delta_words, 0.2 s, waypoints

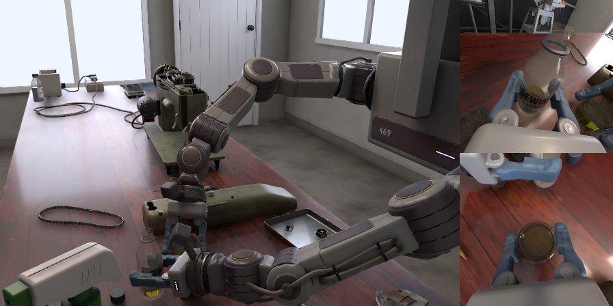R -86 443 676, -7 77 -63, -99 0 10, 54. L -136 420 579, -91 20 35, 36 0 93, 39. Camera 468, 0 34 94, 100 -1 0

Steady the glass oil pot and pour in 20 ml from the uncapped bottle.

R right 0 close 5 L down 2 tipaway 0 close 4
